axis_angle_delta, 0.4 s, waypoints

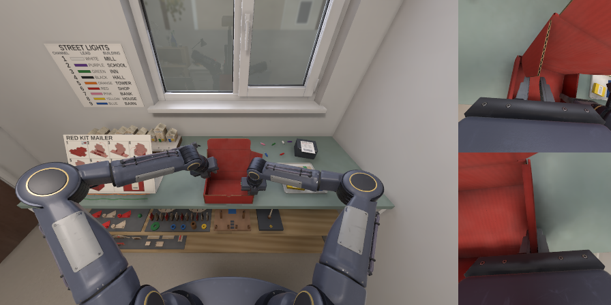R 514 -112 756, 17 0 -99, 0 -100 0, 9. L 550 81 875, 48 -24 -84, 10 -94 33, 20. Base. Head 0 40. Camera 56 0 1412, 76 0 -64, 0 -100 0

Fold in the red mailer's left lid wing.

right position: 0.0 0.0 -1.0; rotation: -0.14 0.77 0.62 0.3; gripper: 0.0
left position: 0.0 0.0 0.0; rotation: 0.06 1.00 -0.01 0.2
base: 0.0 0.0 0.0
